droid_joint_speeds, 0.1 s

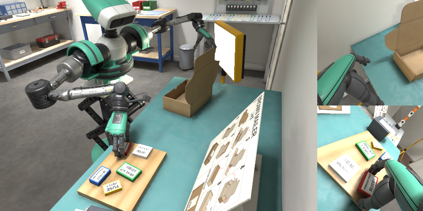R joints 70 79 -58 115 48 -99 98, 486 -437 36, 2 0 -100, 38 -93 1, 75, tips 15 2 124, 23 92 125, 6 92 125, -10 40 66, -21 39 60. L joints 40 94 -11 113 108 -62 27, 485 311 186, -2 -42 -91, -100 7 -1, 96, tips 15 12 123, 24 -106 124, 6 -106 125, -10 -40 66, -21 -39 60. Torso joints 187. Base. Camera 972 -897 616, -48 70 -53, 84 54 -5

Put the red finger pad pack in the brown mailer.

[-0.02, 0.02, -0.01, 0.01, 0.00, 0.03, 0.01, 0.22, 0.000, 0.000, 0.000, 0.000, 0.000, 0.000, 0.000, 0.000, 0.000, 0.000, 0.000, 0.000, 0.000, 0.000, 0.000, 0.00, 0.00, 0.01, 0.01, -0.01, 0.00, 0.01, 0.00, 0.000, 0.000, 0.000, 0.000, 0.000, 0.000, 0.000, 0.000, 0.000, 0.000, 0.000, 0.000, 0.000, 0.000, 0.000, 0.000, 0.000, 0.000, 0.00]
